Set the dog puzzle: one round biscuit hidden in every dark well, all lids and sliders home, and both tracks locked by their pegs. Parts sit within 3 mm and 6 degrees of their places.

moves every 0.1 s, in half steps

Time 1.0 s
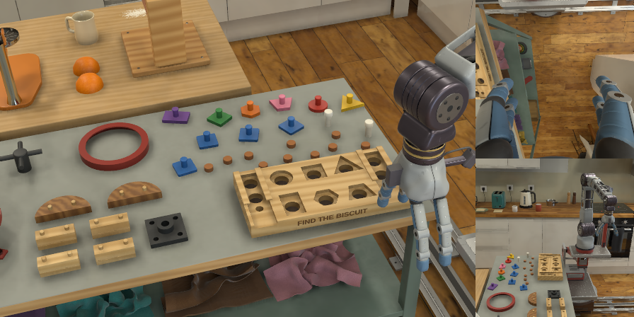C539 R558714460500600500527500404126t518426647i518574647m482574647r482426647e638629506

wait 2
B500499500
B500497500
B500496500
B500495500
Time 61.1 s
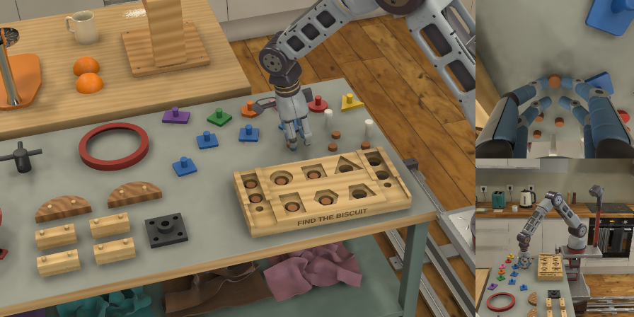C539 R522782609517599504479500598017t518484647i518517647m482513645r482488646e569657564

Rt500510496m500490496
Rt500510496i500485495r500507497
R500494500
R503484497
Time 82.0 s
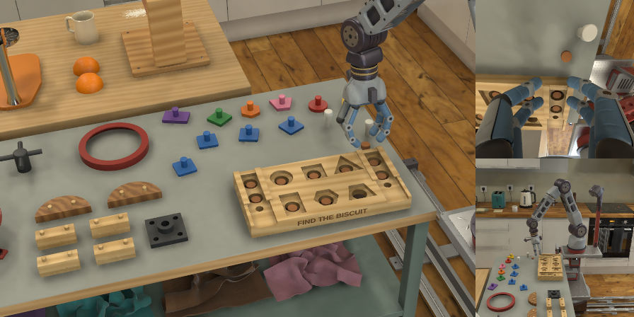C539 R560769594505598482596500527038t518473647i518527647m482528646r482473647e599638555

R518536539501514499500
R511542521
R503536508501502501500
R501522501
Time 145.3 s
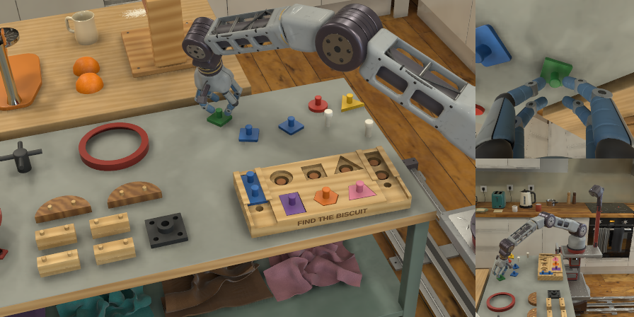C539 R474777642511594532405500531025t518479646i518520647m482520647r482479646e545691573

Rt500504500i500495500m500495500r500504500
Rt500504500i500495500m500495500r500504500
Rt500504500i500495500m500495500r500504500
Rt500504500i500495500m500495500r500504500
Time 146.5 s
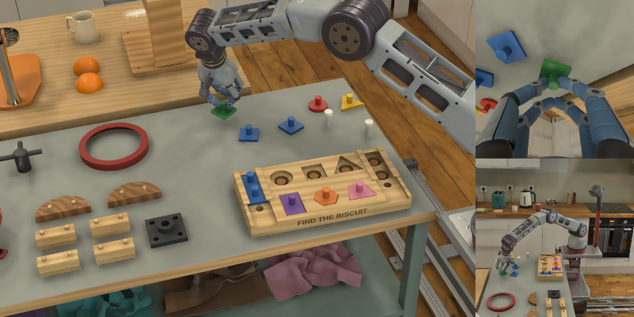C539 R478769637512594532406500535009t518486646i518511646m482504644r482493644e548682570

R562472424500522500500
R568490418499524499500
R571498415499524499500
R571498415499524499500
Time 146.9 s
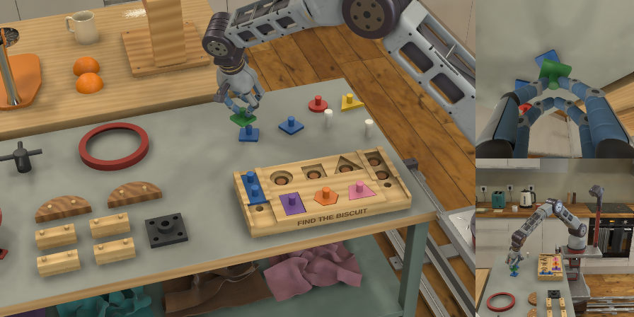C539 R490765623516594530412500548009t518486646i518511646m482504644r482493644e557665560

R571498415499524499500
R571500415499524499500
R571500415499526499500
R571500415500526500500
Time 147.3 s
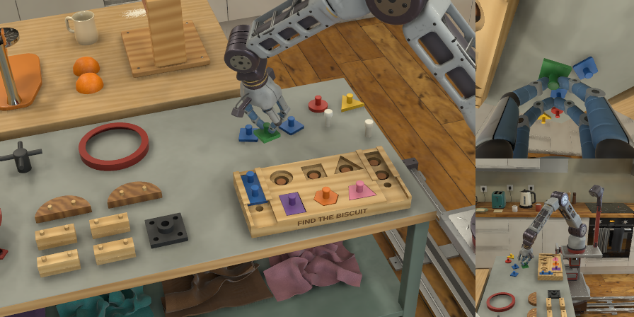C539 R507765604522594527423500564009t518486646i518511646m482504644r482493644e565654552

R569500417500524500500
R569498414497524500500
R568500416497524500500
R567500420499524499500
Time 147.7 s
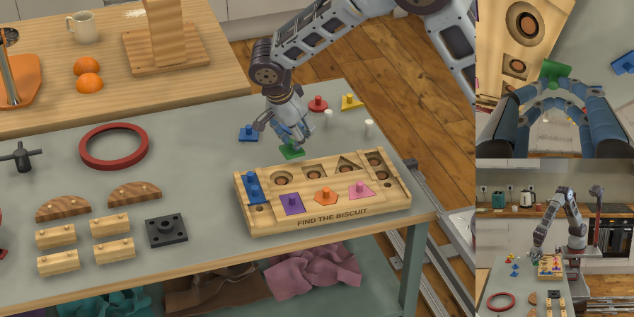C539 R522765586525594523435499576009t518486646i518511646m482504644r482493644e574645544

R557502430499520499500
R545502446499516499500
R529506466499510499500
R514508483499506499500
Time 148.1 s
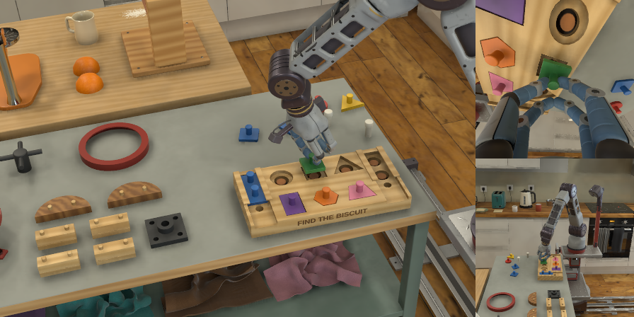C539 R531765575528594520444500583009t518486646i518511646m482504644r482493644e579641539

R504508493
R501504499
hold
hold
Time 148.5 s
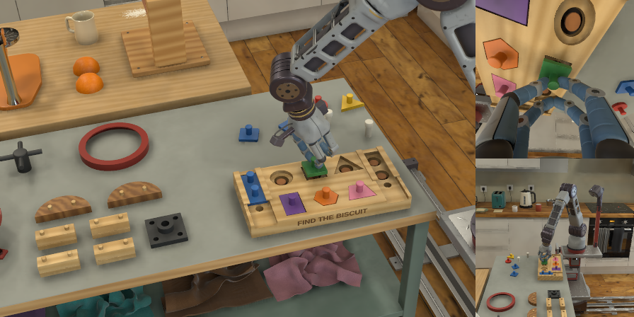C539 R532766574529594519445500583009t518486646i518511646m482504644r482493644e579642539

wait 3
R499502501
R497504503
R497506503500502500500
R499508501
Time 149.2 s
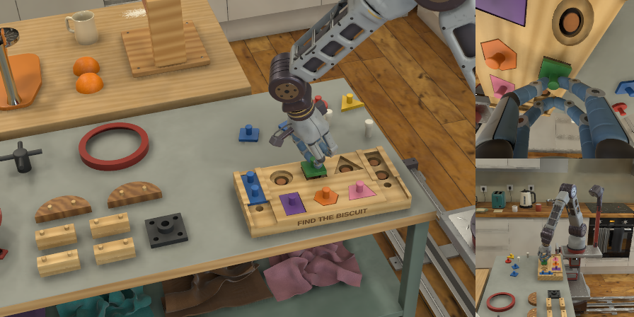C539 R532767575529594519445500584009t518486646i518511646m482504644r482493644e578642539

R500512500
R501514501
R500512500
R500512500t500513494i500482492
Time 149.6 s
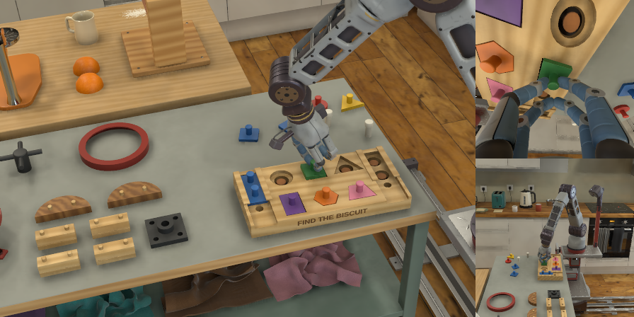C539 R532769575529594518446500584009t518486646i518511646m482504644r482493644e576643540

R500510500
hold
R500500500
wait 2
Rt500507498i500491497m500494498r500506498
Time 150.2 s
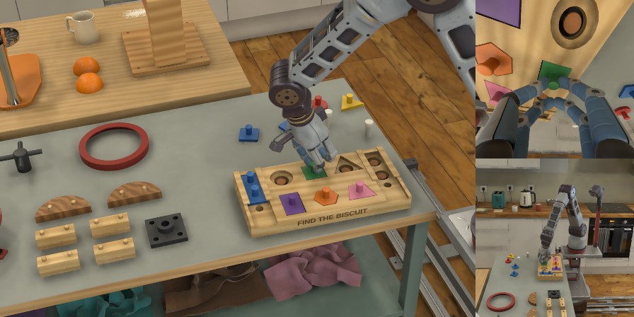C539 R532771575529594518445500584009t518486646i518511646m482504644r482493644e576643540

R500502500t501500500i500499500m500499500r500501500
Rt500499500i500501500m500501500r500499500
hold
R500500500t500499499i500501499m500501499r500499499
R500498500
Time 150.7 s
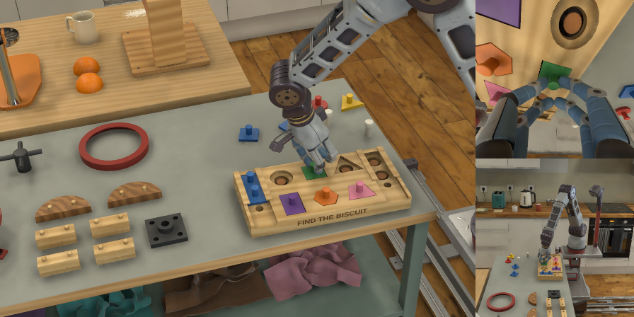C539 R532771575529594518445500584014t518484646i518514647m482506644r482491644e576643540

R500490500t500495500i500505500m500505500r500495500
R500480500t500492500i500509500m500514501r500489501
R500468500t500491500i500510500m500516502r500487502
R500462503t500495500m500513502r500489502
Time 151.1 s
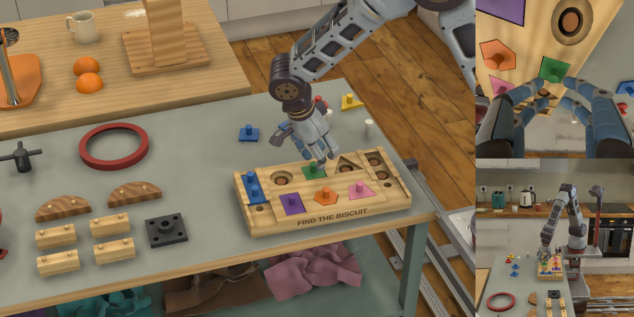C539 R532766575529594518445500584031t519475646i518522646m482519645r482480645e578642539

R498470514t500499500i500504500m500508501
R494486530m500504501
R491498557
R486500580
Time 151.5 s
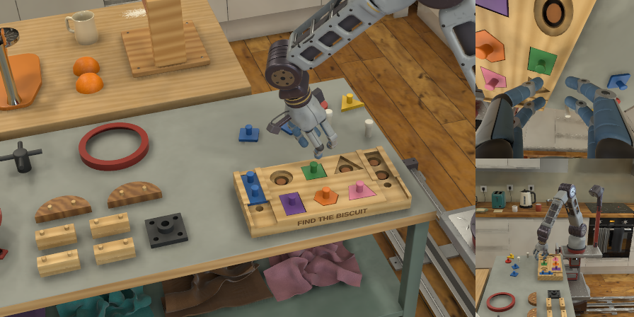C539 R530763583529594518445500584034t519475646i518525646m482525647r482476646e579642541

R482500598
R481500605
R481500611501502501500
R481500611
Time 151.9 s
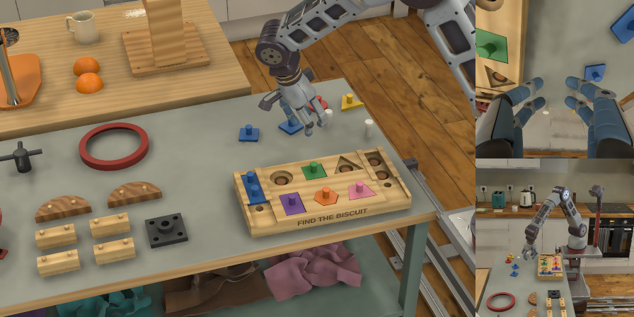C539 R526763604529594518446500584034t519475646i518525646m482525647r482476646e574647552

R481500608
R482502604
R485508590
R488518571501500499500
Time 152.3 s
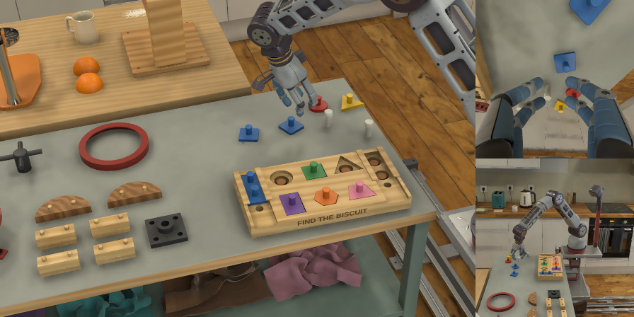C539 R523764624529594518447500585034t519475646i518525646m482525647r482476646e570655563

R490532546
R494542524
R497534509501500501500
R500522503
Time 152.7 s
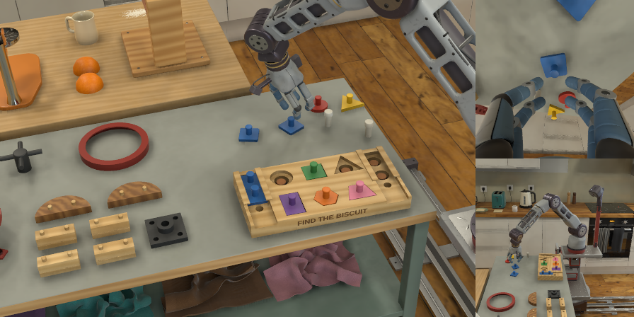C539 R522771629529594518447500585034t519475646i518525646m482525647r482476646e567661568

hold
hold
hold
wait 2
R499516499t500502500i500497500m500497500r500503500
